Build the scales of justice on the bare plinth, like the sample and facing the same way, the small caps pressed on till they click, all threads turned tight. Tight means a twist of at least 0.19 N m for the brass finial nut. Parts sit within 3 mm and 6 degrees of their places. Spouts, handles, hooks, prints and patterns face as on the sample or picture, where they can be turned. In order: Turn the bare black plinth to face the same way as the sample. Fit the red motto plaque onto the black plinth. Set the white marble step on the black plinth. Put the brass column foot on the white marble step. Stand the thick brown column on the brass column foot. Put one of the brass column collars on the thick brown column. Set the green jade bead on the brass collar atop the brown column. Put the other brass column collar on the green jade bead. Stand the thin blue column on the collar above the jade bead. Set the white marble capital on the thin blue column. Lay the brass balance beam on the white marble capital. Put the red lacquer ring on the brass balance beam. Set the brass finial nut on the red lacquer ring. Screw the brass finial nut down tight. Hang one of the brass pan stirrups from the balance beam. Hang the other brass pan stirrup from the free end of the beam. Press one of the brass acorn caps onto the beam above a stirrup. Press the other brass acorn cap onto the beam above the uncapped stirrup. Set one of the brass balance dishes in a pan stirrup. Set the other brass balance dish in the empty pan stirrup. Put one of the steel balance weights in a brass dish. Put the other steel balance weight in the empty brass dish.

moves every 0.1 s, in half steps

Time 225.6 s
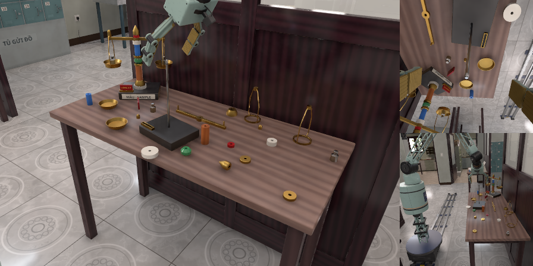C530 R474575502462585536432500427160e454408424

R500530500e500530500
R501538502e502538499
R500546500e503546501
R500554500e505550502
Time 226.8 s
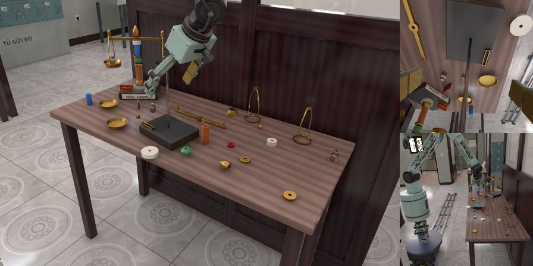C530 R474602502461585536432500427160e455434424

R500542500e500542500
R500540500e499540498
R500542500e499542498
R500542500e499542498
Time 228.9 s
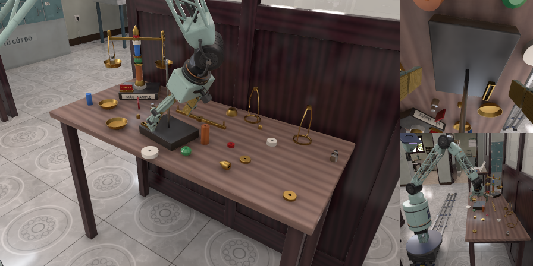C530 R474633502462585536432500427160e454467424

R500544500
R500544500
R502540499
R502530499
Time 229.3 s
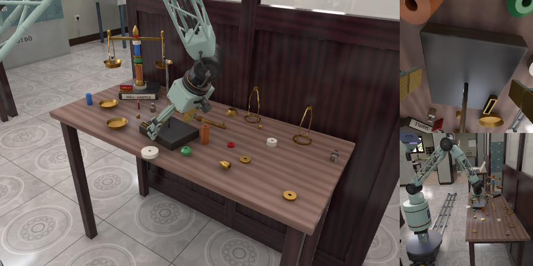C530 R474642502461585536432500427160e458472427

R500518500
hold
hold
hold
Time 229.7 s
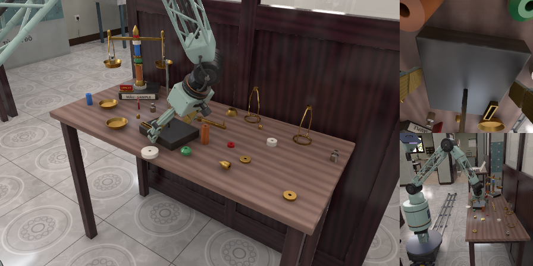C530 R474644502461585536432500427160e459473428

R500500500500500500473
hold
hold
hold
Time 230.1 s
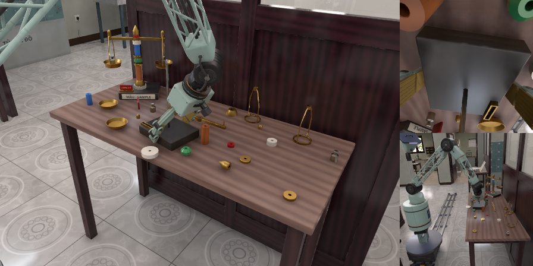C530 R474644502461585536432500427140e459473428

hold
hold
hold
hold
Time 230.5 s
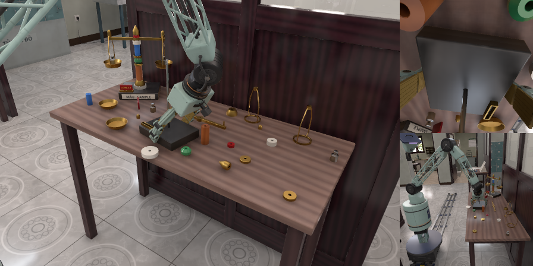C530 R474644502461585536432500427139e459473428

R500500500500500500490
hold
hold
hold
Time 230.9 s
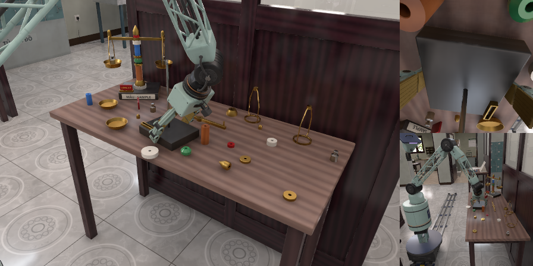C530 R474644502461585536432500426139e459473428

hold
hold
R501490502
R500482500498498501500
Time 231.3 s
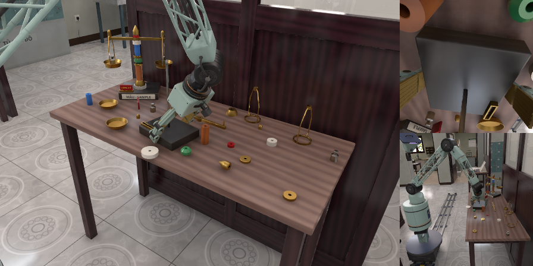C530 R474644502461584536432500427139e459473428

R500478500497488499500
R502478499500476500500
R503482501502468499500
R505484502504466500500
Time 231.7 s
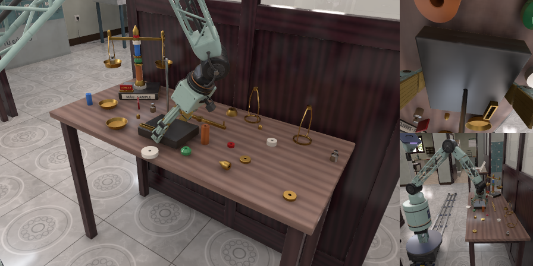C530 R473643502455585526448498415139e459476430

R503484503504464500500
R503484501504462500500
R503486501502462499500
R503488501502464499500
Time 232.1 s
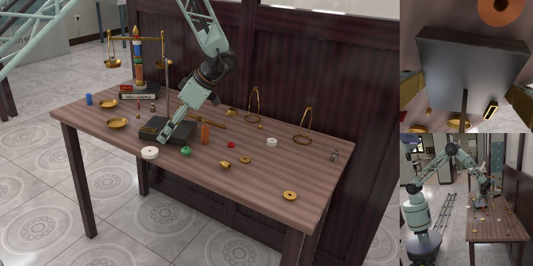C530 R474643502449585512475499403139e461482436

R503484501503464501500
R501486502503464501500
R501486502503470501500
R501486502503478501500
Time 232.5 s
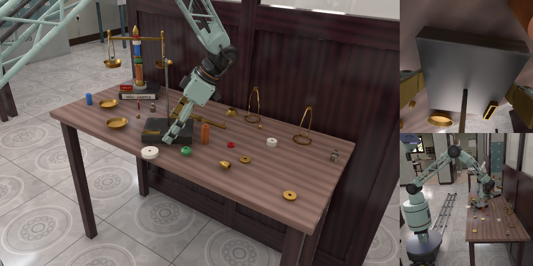C530 R473643503447585499500499400139e460488442

R502490499503488501500
R504494498
R502498499
R504498498
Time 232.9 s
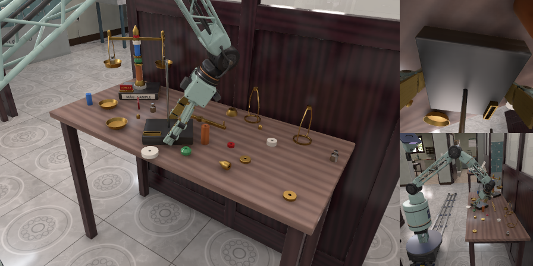C530 R474644502447585499503500400139e461489443

R502500499
hold
hold
R500500500500500500500
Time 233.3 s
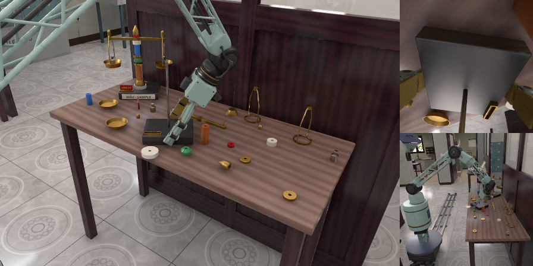C530 R474644502446584499503500400139e461489443

hold
hold
hold
hold
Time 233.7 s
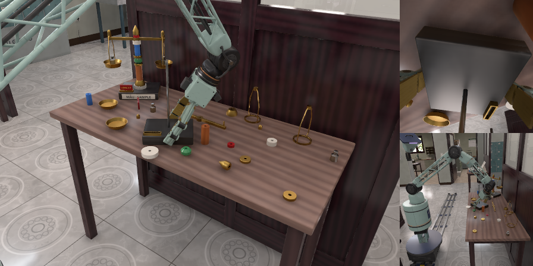C530 R474644502446584499503501400139e461489443

hold
hold
R500500500500498500521
hold
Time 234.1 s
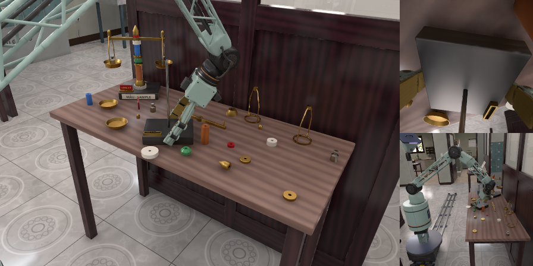C530 R474644502446584499503500400140e461490443

hold
R500500500
hold
hold
hold
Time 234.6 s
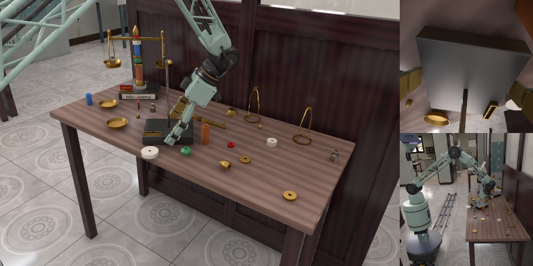C530 R474644502446584498503500400160e461490443

R500490500499500498500
R500476500
R500458500
R500448500
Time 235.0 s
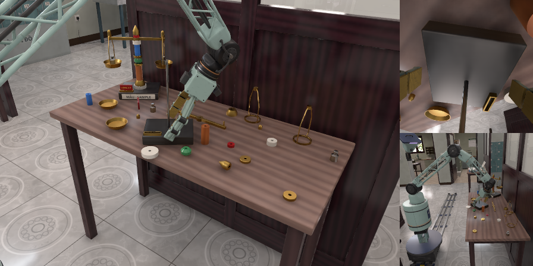C530 R474638502447585498503500400160e459486442

R500450500
R500460500
R500478500
hold
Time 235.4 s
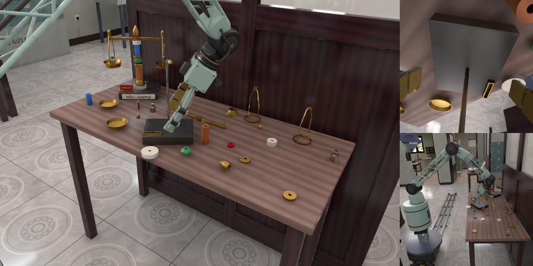C530 R474631502447585498503500400160e457482439

hold
hold
R516490502500500500460
R537478504500500500460
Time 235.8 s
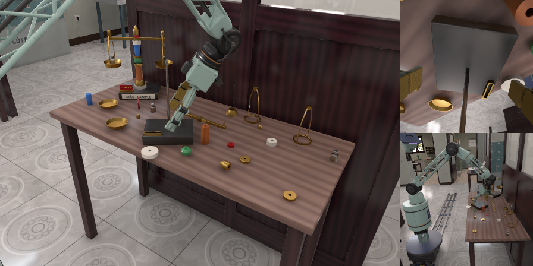C530 R476630503447585498503500400153e457482439

R560466509500502500460
R577464517501508497460
R582476534499520492460
R572490552499532487460
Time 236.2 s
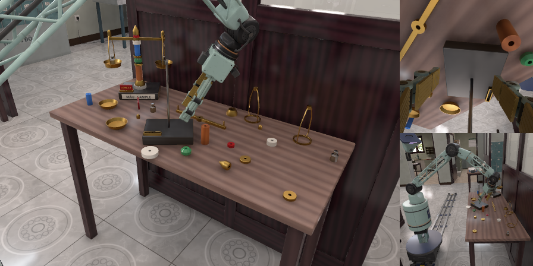C530 R491623508450587502494499400096e462485437

R544502562500538485460
R514502559499538483460
R476502560498538481460
R447504560497538482467
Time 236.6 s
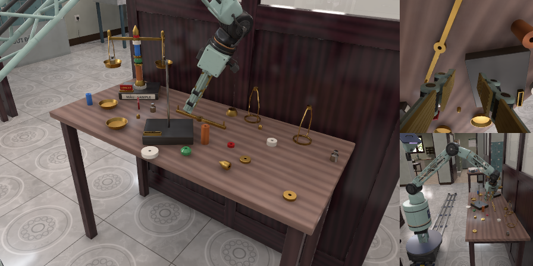C530 R492624520461591512468499405038e459483439

R429502559497540482500
R425504558495540483500
R424502556494538485500
R424504556494536485500
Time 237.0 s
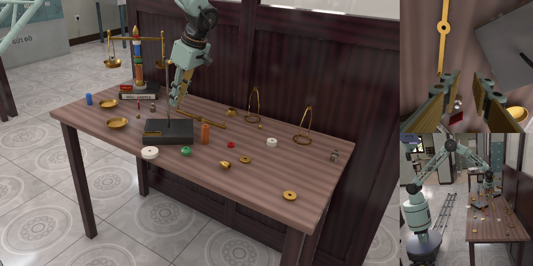C530 R477625532475596516443499418027e443474443

R426504556492536486500
R422502557491538489500
R424504556491538489500
R426506556489536489500
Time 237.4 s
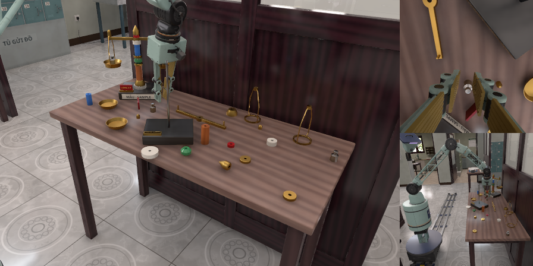C530 R461626544488598514423500437027e428471450

R424504556490536491500
R427506557488538492500
R423504555488538492500
R426506556488536492500
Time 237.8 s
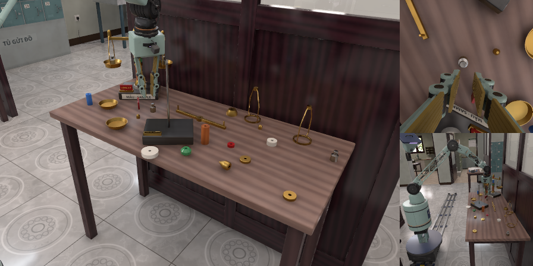C530 R445627556497600507408500460027e414474459

R431508551489534494500
R439512546489530496500
R459522531493520499500
R478528516498510501500
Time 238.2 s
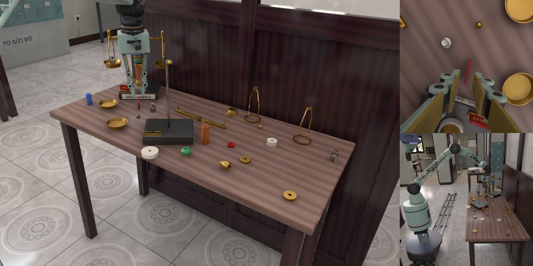C530 R434630564501600499403500477027e405481469

R495524504501504502500
hold
hold
hold
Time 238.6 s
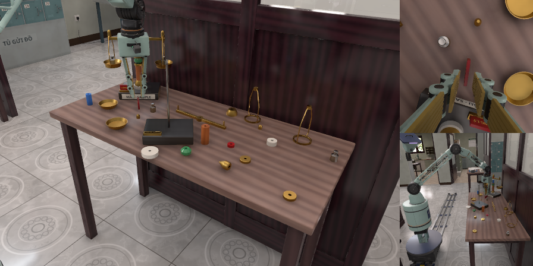C530 R434632564500600500402500478027e406483470

R499516498
R501532497
R501542497
R499534498
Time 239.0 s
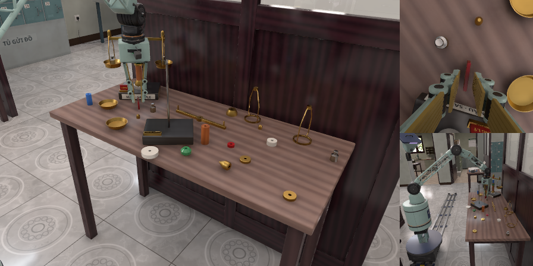C530 R434639564500600500402500478027e406485472

R500518500
R500506500
hold
hold
R500500500500500500473
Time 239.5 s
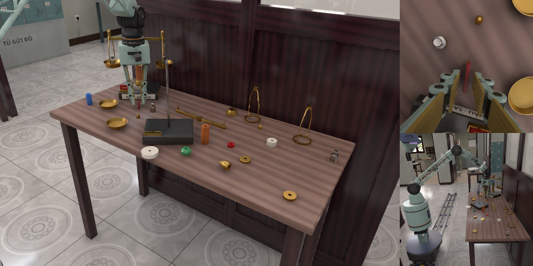C530 R434640564500600500402500478027e406486472

hold
hold
hold
hold
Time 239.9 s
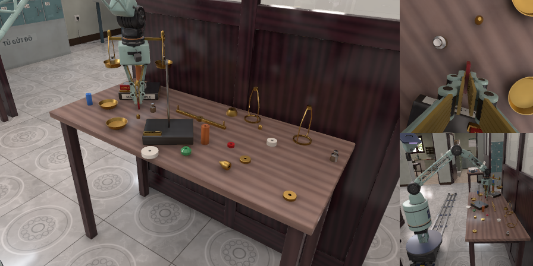C530 R434640564500600500402500478006e406486472

hold
hold
hold
hold
hold
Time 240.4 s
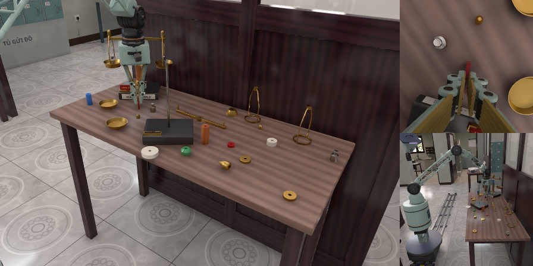C530 R434640564500600500402500478005e406486472

R501482497
R503464492500496500500
R509454470499484498500
R516462450498474496500
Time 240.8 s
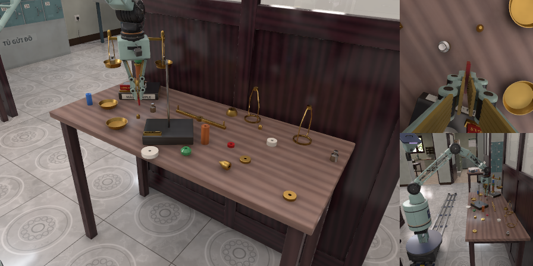C530 R435633560501600500404501471005e406481469

R521474432498466496500
R524480424498464496500
R523488423498462496500
R522488425498462494500
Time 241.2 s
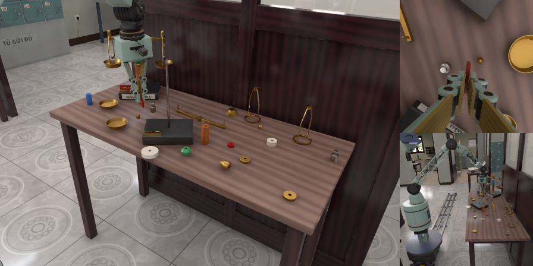C530 R440630544504600503416504447005e407470459

R522488425498462494500
R524488424498462494500
R524488424498460496500
R524488424498460496500
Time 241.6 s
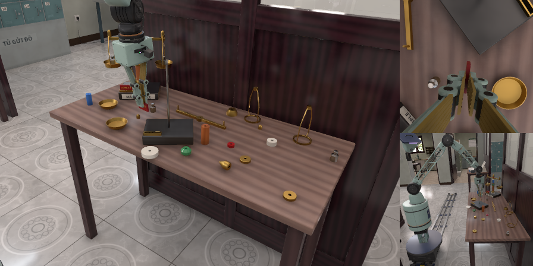C530 R445627529506600505435508425005e408461448

R522486425500462496500
R522488425500462496500
R523488423500462496500
R524488424499462498500
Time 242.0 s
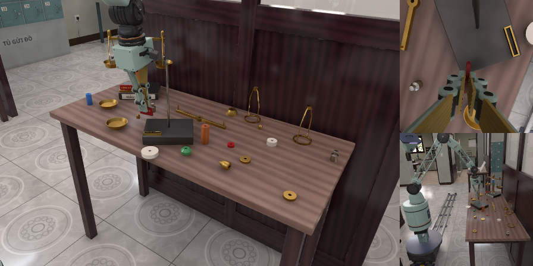C530 R450625513508599509458512410005e410452437

R524488424501462497500
R524488424501462497500
R522488425501462497500
R522490425499462498500
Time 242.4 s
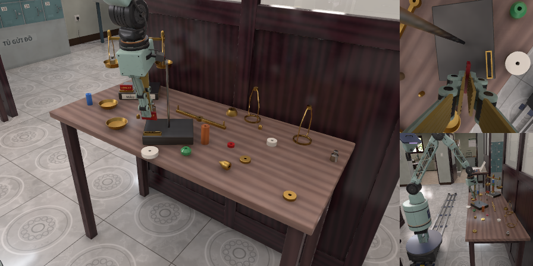C530 R455622497507599514485515402005e413445425

R521500432499466498500
R518512440500470500500
R512524462500480500500
R506530482499490498500
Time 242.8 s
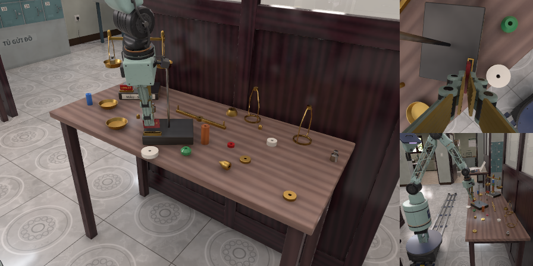C530 R458625486504599517504516401005e417443418

R501522497
R500510500
hold
hold
hold
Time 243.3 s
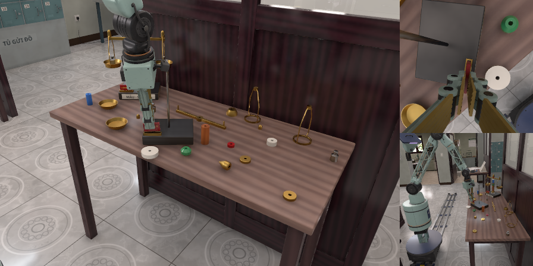C530 R458627486505599516504515401005e418445420

R501502502
R503504503
R503508503
R500508500
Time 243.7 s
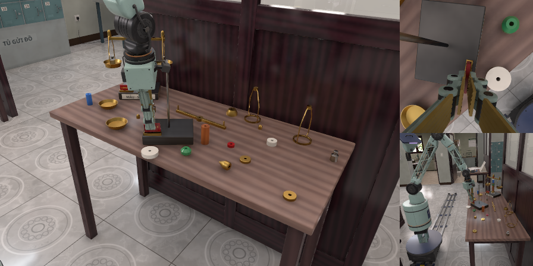C530 R458628487505599515504515401005e419445421

R497506497
R496504495
R497506499498502501500
R498506501494502502500
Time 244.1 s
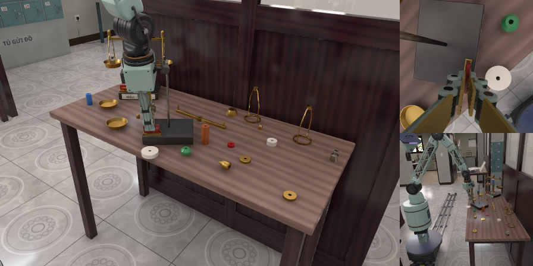C530 R458629486505599515503515401005e419445421

R500508504488500503500
R500510504486500504500
R501512506487500506500
R502512506485502506500
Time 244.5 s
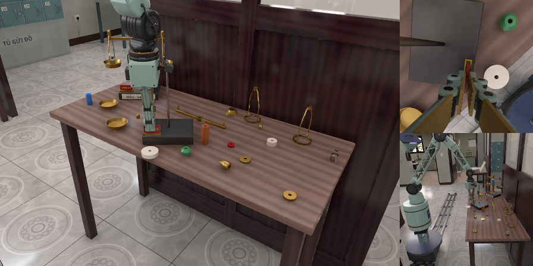C530 R458630488500600503503503400005e420449426

R502510504490502502500
hold
hold
hold
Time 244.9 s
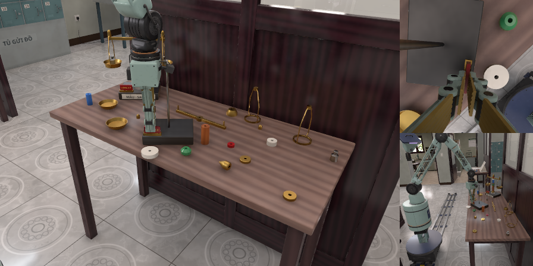C530 R458631488500600500502500400005e421451429

R500500500498500501516
hold
hold
hold
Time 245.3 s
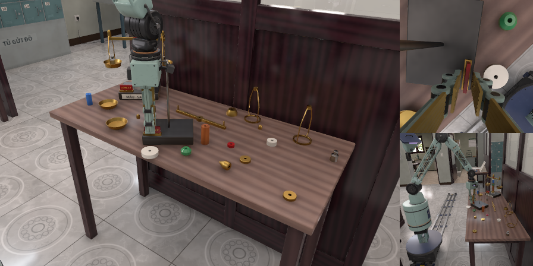C530 R458631488500600499502499400022e421451429

hold
hold
R500482500500500500540
R500466500500500500540
R499454494501508497540
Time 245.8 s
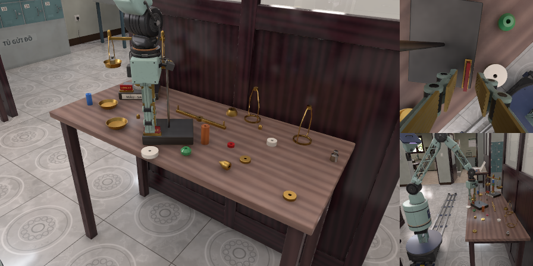C530 R458628488500600500502500400045e420450427

R500458485499520494533
R501466478501528491500
R502480475498534490500
R502488473497536488500
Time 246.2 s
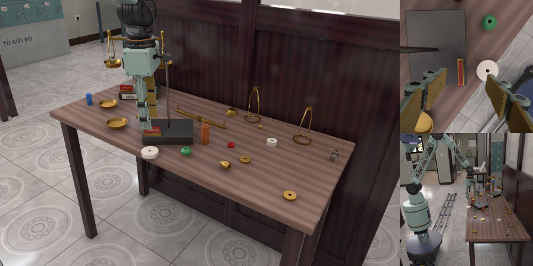C530 R459621484505600500484501401078e415444421

R502488473495536489500
R502486473495536489500
R502488475493536490500
R501492476493536490500
